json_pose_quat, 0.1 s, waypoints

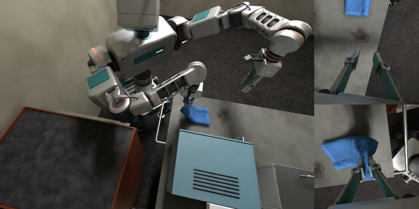R 512 28 1010, 6 3 -100, -72 -69 -7, 8. L 639 258 1167, 2 0 -100, -69 72 -1, 36. Camera 737 -351 1723, -39 29 -87, 56 83 2
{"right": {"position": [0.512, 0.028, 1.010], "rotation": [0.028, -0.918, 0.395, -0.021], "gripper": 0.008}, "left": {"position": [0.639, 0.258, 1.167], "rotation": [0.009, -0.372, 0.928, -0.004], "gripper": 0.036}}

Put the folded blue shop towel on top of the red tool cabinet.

{"right": {"position": [0.513, 0.028, 1.053], "rotation": [0.024, -0.920, 0.392, -0.010], "gripper": 0.007}, "left": {"position": [0.640, 0.258, 1.208], "rotation": [0.001, -0.379, 0.926, -0.001]}}
